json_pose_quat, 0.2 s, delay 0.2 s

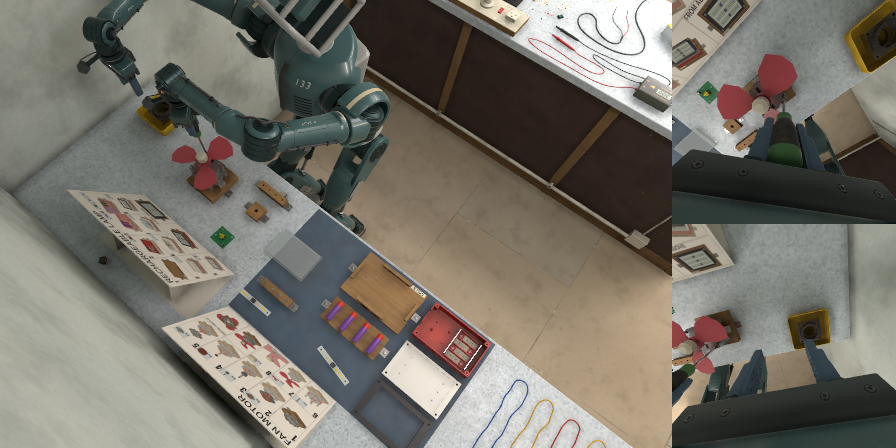R 469 -325 290, 0 1 -100, 17 -98 -1, 56. L 400 -116 250, 0 0 -100, -66 -75 0, 29. Base. Camera 599 780 1422, -25 -31 -92, -77 64 0
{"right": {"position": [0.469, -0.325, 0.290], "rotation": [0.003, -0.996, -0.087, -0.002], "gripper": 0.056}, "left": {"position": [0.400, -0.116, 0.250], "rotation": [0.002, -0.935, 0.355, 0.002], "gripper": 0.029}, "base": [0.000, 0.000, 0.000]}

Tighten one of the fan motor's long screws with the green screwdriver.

{"left": {"position": [0.400, -0.117, 0.249], "rotation": [0.003, -0.684, 0.730, 0.003], "gripper": 0.001}}
